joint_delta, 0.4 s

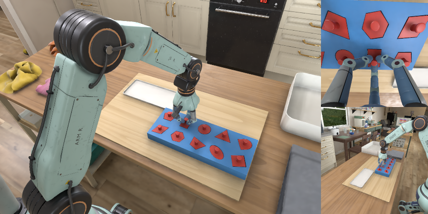R joints 13 19 105 3 46 -77, 442 -104 861, 0 0 -100, 47 88 0, 9, tips 0 -13 147, 10 6 147, -10 6 147. Torso joints 172. Base. Camera -78 -353 1526, 57 40 -71, 50 -86 -8

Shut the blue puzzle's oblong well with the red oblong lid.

R500499499500502500503t500498500i502501500m498501500 B500500500
